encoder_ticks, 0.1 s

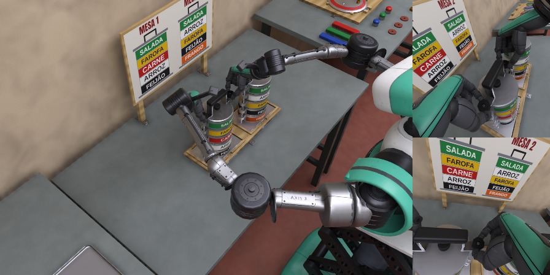R joints 98 19 -80 86 52 -82 97, 619 36 238, 13 32 -94, 92 -39 -1, 10, tips 16 29 124, 15 63 125, 7 45 63, -10 43 56, -22 41 51. L joints 97 42 -76 63 114 -73 -18, 624 178 236, -24 -25 -94, -72 69 0, 10, tips 18 -29 124, 15 -63 125, 7 -45 63, -10 -43 56, -22 -42 51. Torso joints 221. Base. Camera 36 869 1201, 41 -50 -76, -77 -64 0
3167,2259,1138,3030,2634,1115,3152,10,16,29,124,15,63,125,7,45,63,-10,43,56,-22,41,51,3150,2525,1184,2765,3345,1223,1838,10,18,-29,124,15,-63,125,7,-45,63,-10,-43,56,-22,-42,51,221,0,0,2048

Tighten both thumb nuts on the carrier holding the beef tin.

3167,2257,1138,3026,2634,1114,3153,0,30,68,104,24,26,106,7,45,63,-11,43,56,-21,41,52,3147,2535,1183,2783,3339,1237,1859,0,11,-68,104,23,-24,103,7,-45,63,-10,-43,56,-21,-42,51,221,0,0,2048
